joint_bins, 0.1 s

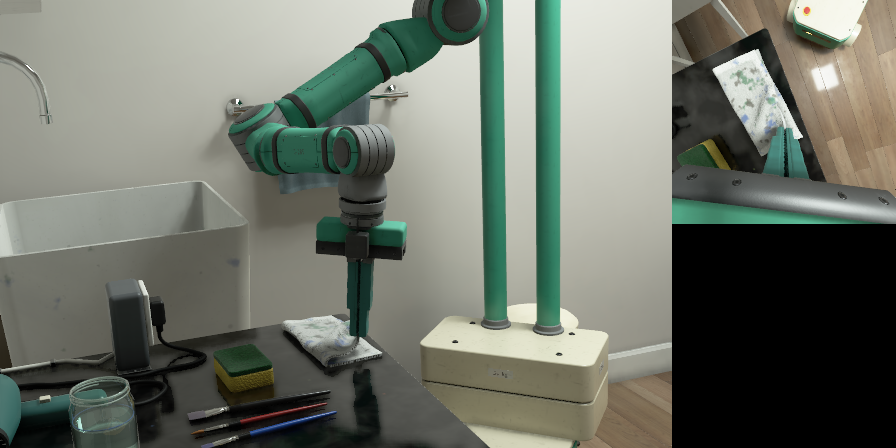R joints 50 62 -94 110 60 -99 44, 569 20 782, 2 -8 -100, -25 96 -8, 2. Camera 1694 575 1247, -86 -45 -23, -45 89 -6

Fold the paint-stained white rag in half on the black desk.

121 132 123 126 128 128 141 4
